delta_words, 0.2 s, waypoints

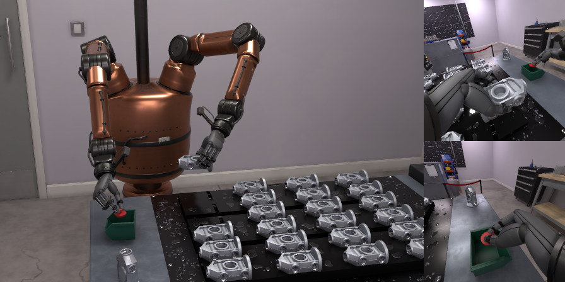R -263 694 1382, 62 68 -39, -54 0 -84, 0, tips 13 29 105, 13 48 106, 5 37 57, -8 35 50. L -39 619 1576, -62 76 -20, -19 10 98, 49, tips 13 -7 105, 18 -68 105, 3 -68 105, -11 -68 102. Camera 747, 0 33 94, 100 -1 0

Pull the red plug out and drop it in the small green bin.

R left 1 down 6 close 1t501507498i501494498m500500500r500500500 L up 1 close 15t502465492i500520496m501511497r500504500
